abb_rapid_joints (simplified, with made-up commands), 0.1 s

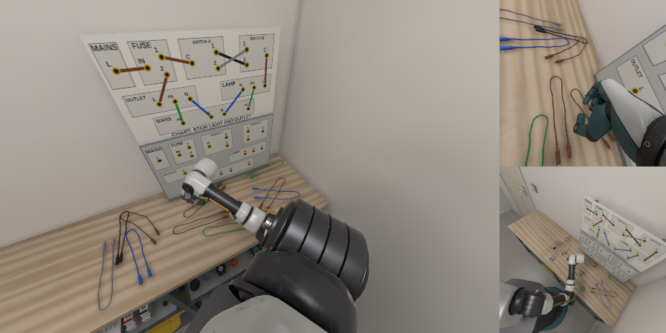R joints 9 25 106 31 -86 -5, 452 -325 129, -16 -1 -99, 96 24 -15, 11, tips 18 29 106, 17 65 108, 6 44 74, -10 40 66, -22 39 60. Torso joints 462. Base. Head -60 43. Camera 33 -76 750, 37 -63 -68, -86 -51 0
MoveAbsJ [9.4,25.1,106.3,31.4,-86.1,-5.0], v10, fine, tool0;
g_MoveTo 10.9;
Set_thumb [17.5,28.6,106.3];
Set_index [17.4,65.3,107.7];
Set_middle [6.0,43.6,74.1];
Set_ring [-10.0,40.3,66.3];
Set_little [-21.7,39.2,60.0];
Set_torso [462.2];
Set_base [0.0,0.0,0.0];
Set_head [-59.6,42.6];

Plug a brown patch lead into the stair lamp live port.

MoveAbsJ [12.0,23.3,101.5,35.3,-85.4,-8.6], v200, fine, tool0;
g_MoveTo 11.0;
Set_thumb [17.3,28.8,106.0];
Set_index [17.5,65.1,108.3];
Set_middle [5.9,43.8,73.6];
Set_ring [-10.0,41.1,66.1];
Set_little [-21.1,39.9,59.7];
Set_base [0.0,0.1,0.0];
